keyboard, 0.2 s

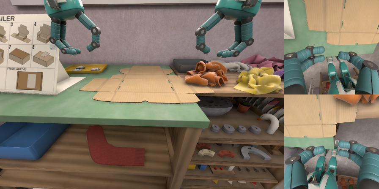R 198 45 311, -19 98 -1, 98 19 -4, 30, tips 0 -24 130, 12 23 131, -12 23 131. L -173 42 337, 19 98 -2, 98 -19 -4, 30, tips 0 24 130, 12 -23 131, -12 -23 131. Base. Head 0 29. Camera 1039, 0 48 88, 100 0 0

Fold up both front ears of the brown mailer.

R> d1 w1 x1 L> x1
